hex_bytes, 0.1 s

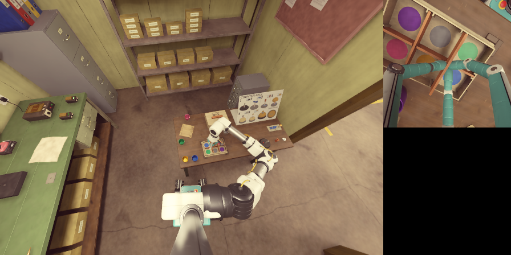R 168 1063 388, 1 100 -6, -98 0 -18, 0, tips 0 -7 199, 5 4 198, -3 4 199. Base. Camera 1940, 0 88 47, 100 0 0

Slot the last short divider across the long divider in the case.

7FC7FF8147ED7CC7FEEAC8008008008008008007EB7F4805800800800
